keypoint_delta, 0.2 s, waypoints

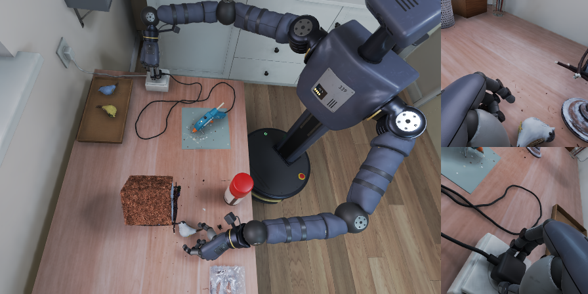R -179 836 742, -1 100 0, 1 0 -100, 32, tips 15 22 124, 24 68 125, 6 69 124, -10 42 56, -22 42 51. L 21 851 56, -59 71 40, 56 0 83, 47, tips 15 -5 125, 15 -89 125, 6 -44 74, -10 -40 66, -21 -39 59. Camera 908, 12 90 42, 99 -13 0

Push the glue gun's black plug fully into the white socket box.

R500499500500500485499500515t502523494i498488497m500489497r500500500l500500500 L500500500t500500500i500500500m500500499r500500500l500500500
